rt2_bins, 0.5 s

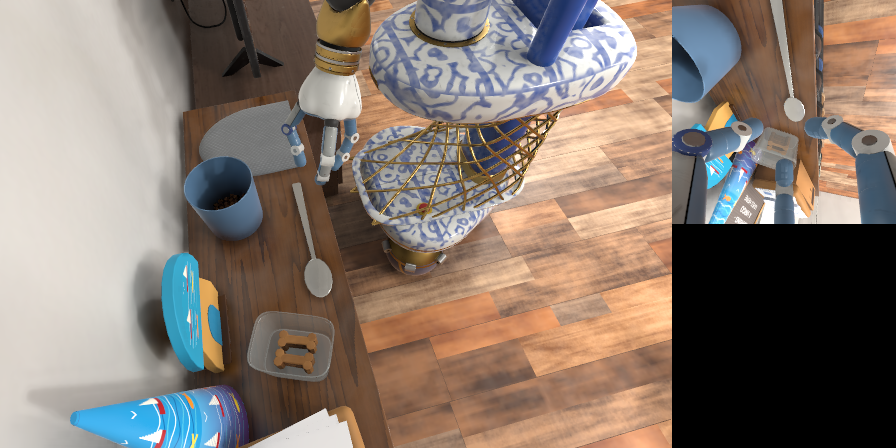R 395 291 179, 29 29 -91, -78 62 -5, 45, tips 0 -30 146, 26 15 147, -26 15 147. Camera 441 669 633, -9 -50 -86, -97 24 -4

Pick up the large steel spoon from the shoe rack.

0 151 128 91 82 147 208 174 128 128 128 128 128 128 128 128 128
